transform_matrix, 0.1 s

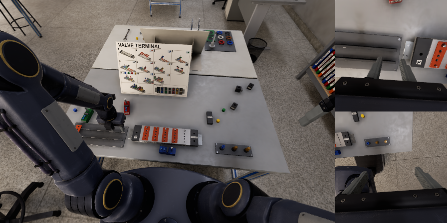R 268 -394 396, 0 0 -100, 0 -100 0, 110. L 347 285 75, 0 -1 -100, 0 -100 1, 40. Base. Head 6 57. Camera 41 7 736, 55 5 -84, 10 -100 0
right matrix: 1.000 0.000 -0.001 0.268 0.000 -1.000 0.002 -0.394 -0.001 -0.002 -1.000 0.396; gripper: 0.110
left matrix: 1.000 0.004 -0.003 0.347 0.004 -1.000 -0.006 0.285 -0.003 0.006 -1.000 0.075; gripper: 0.040
base: 0.000 0.000 0.000
head: 0.098 0.990

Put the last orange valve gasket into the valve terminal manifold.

right matrix: 1.000 0.000 0.000 0.268 0.000 -1.000 0.000 -0.394 0.000 0.000 -1.000 0.396
left matrix: 1.000 0.005 -0.003 0.345 0.005 -1.000 0.002 0.347 -0.003 -0.002 -1.000 0.078
